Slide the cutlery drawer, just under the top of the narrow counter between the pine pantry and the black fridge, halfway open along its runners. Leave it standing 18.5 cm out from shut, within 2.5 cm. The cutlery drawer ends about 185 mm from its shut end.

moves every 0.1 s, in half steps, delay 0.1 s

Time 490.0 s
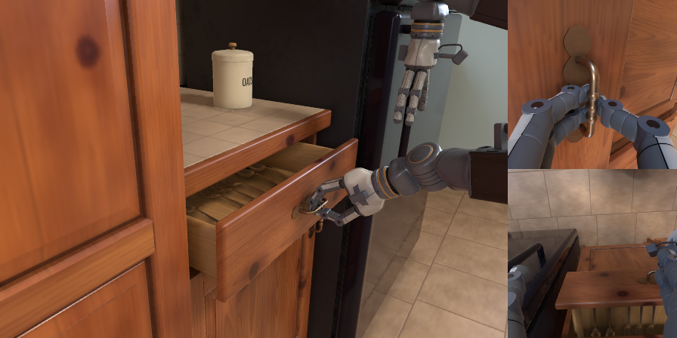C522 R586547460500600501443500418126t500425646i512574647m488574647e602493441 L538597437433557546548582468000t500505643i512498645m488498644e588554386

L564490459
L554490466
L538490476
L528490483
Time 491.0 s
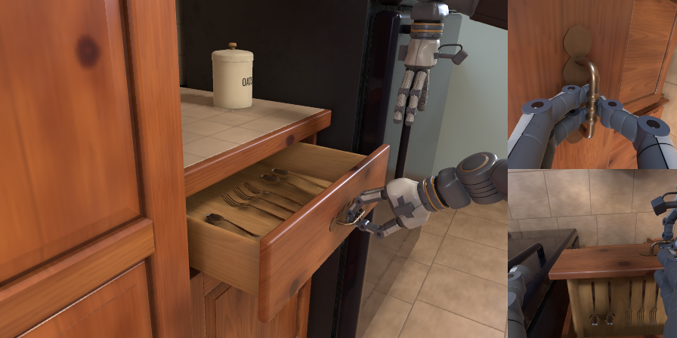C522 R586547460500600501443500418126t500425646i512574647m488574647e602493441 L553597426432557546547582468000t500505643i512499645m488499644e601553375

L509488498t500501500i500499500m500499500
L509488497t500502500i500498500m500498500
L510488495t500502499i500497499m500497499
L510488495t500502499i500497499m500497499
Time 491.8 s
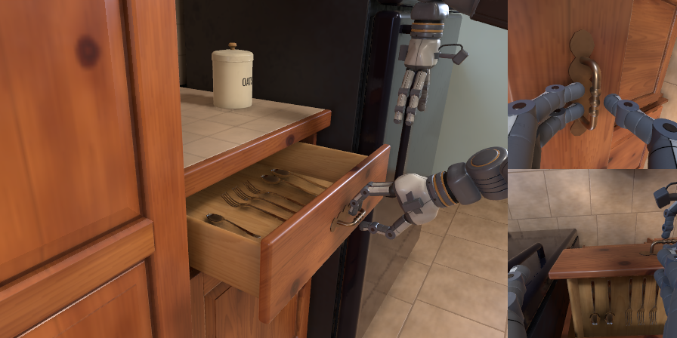C522 R586547460500600501443500418126t500425646i512574647m488574647e602493441 L556594425433557547547582468028t500525645i512480645m488480645e603551373

L545466482t500504500i500491501m500491501
L555460483t500497501i500499501m500499501
L559458484
L558460488i500501500
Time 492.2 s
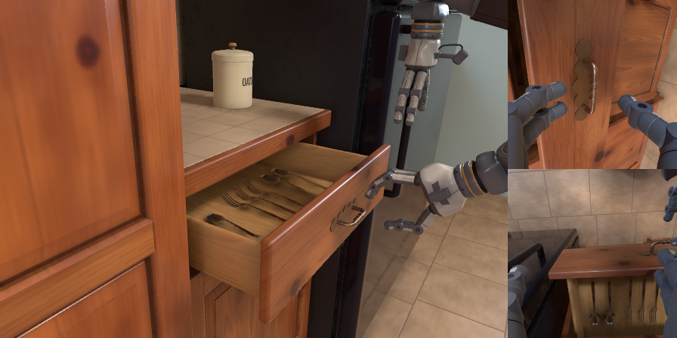C522 R586547460500600501443500418126t500425646i512574647m488574647e602493441 L566587421432557547547582468052t500535645i512466647m488466646e611545369

L550466492
L537474494
L525484495
L513490498
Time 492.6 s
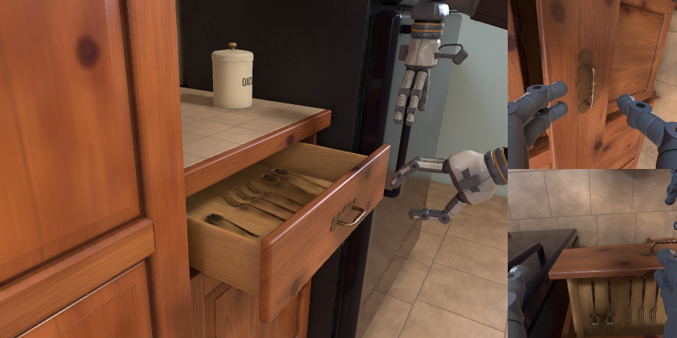C522 R586547460500600501443500418126t500425646i512574647m488574647e602493441 L575581420432557546547582468051t500534646i512467647m488467646e619540367

hold
hold
hold
hold
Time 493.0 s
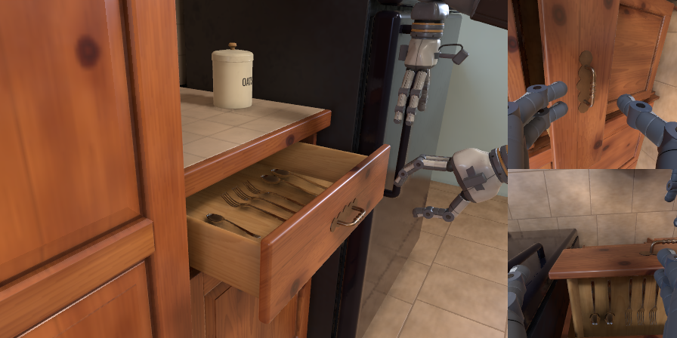C522 R586547460500600501443500418126t500425646i512574647m488574647e602493441 L576580420432557546547582468051t500534646i512467647m488467646e620539367

hold
hold
hold
hold
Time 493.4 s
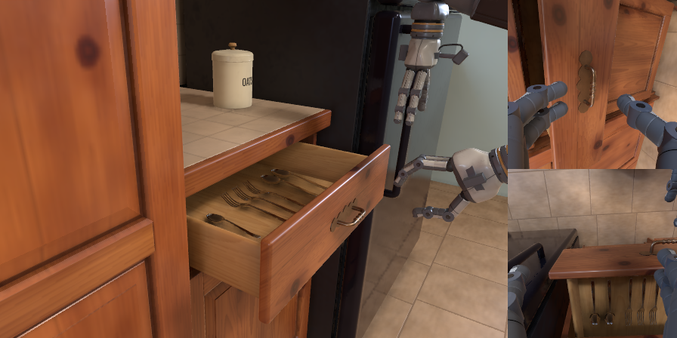C522 R586547460500600501443500418126t500425646i512574647m488574647e602493441 L576580420432557546547582468051t500534646i512467647m488467646e620539367

L501498498
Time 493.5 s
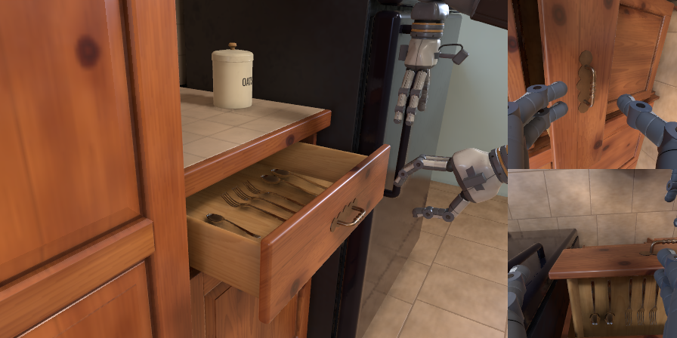C522 R586547460500600501443500418126t500425646i512574647m488574647e602493441 L576580420432557546547582468051t500534646i512467647m488467646e620539367

done
